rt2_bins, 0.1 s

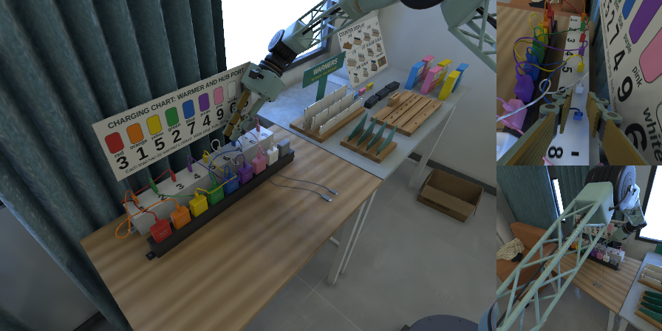R 1027 176 154, 7 69 -72, 100 -5 4, 29. Camera 370 715 744, 55 -51 -66, -69 -72 -2

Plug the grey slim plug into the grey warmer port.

0 128 128 129 128 128 128 213
